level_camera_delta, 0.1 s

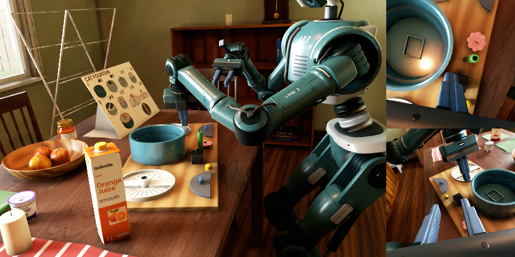R 85 263 1255, -38 44 -81, -91 -3 41, 35. L -48 357 1108, 2 94 34, 100 0 -6, 0. Base. Camera 1262, -2 33 95, 100 5 0

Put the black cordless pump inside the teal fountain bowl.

R500500500 L506505492500500500540 B500500500
